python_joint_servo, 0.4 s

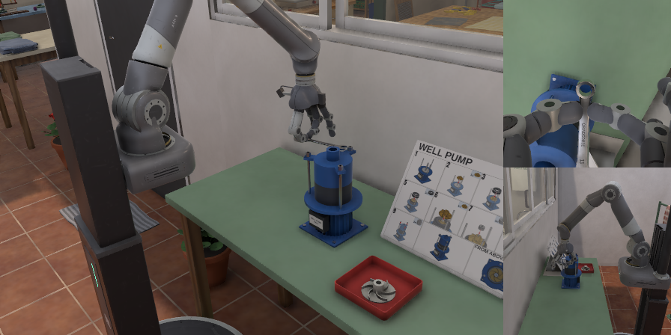R joints -15 26 -28 114 -1 52 -52, 534 -85 245, -3 -4 -100, 95 31 -4, 4, tips 0 -17 158, 30 95 176, 0 10 160, -30 95 176. Torso joints 840. Camera -330 -1245 891, 44 78 -45, 85 -53 -8
arm.servo_j([-0.255, 0.460, -0.482, 1.981, -0.014, 0.912, -0.907])
arm.gripper.move(0.004)
arm.move_thumb(0.000, -0.017, 0.158)
arm.move_index(0.030, 0.095, 0.176)
arm.move_middle(0.000, 0.010, 0.160)
arm.move_ring(-0.030, 0.095, 0.176)
torso.move(0.840)

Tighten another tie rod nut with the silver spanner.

arm.servo_j([-0.237, 0.461, -0.478, 1.976, -0.006, 0.907, -0.927])
arm.gripper.move(0.000)
arm.move_thumb(0.000, -0.012, 0.155)
arm.move_middle(0.000, 0.004, 0.157)
